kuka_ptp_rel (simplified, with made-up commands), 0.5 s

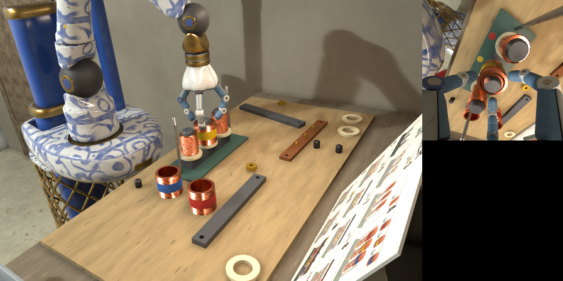R joints -17 7 13 126 -2 47 21, 356 164 118, 0 0 -100, 98 18 0, 61, tips 0 -39 141, 33 19 141, -33 19 141. Torso joints 531. Base. Camera 993 -407 498, -65 60 -46, 71 70 -9

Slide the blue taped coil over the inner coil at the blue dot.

PTP_REL {A1 6.58, A2 -6.60, A3 -5.20, A4 -5.12, A5 1.71, A6 11.78, A7 -19.88}
GRIP(61.5)
